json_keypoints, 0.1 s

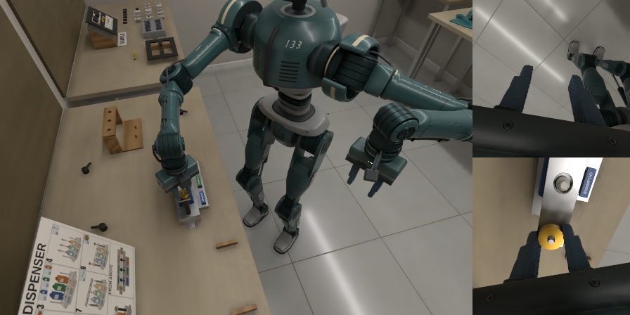R 541 13 976, 0 -1 -100, -100 10 0, 28. L 260 408 1110, -1 0 -100, -1 -100 0, 46. Base. Camera 771 486 1687, -47 -48 -74, -70 71 -2
{"right": {"points": [541.9, 14.4, 1096.4, 565.4, 10.7, 976.3, 517.6, 15.4, 976.4]}, "left": {"points": [261.0, 408.4, 1230.3, 260.2, 375.2, 1110.4, 260.5, 440.8, 1110.2]}, "base": [0.0, 0.0, 0.000]}

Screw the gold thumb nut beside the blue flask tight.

{"right": {"points": [542.0, 14.4, 1096.4, 562.3, 10.1, 976.3, 520.7, 16.0, 976.4]}, "left": {"points": [261.4, 408.2, 1230.4, 260.5, 375.0, 1110.5, 260.9, 440.6, 1110.3]}, "base": [0.2, 0.1, 0.000]}
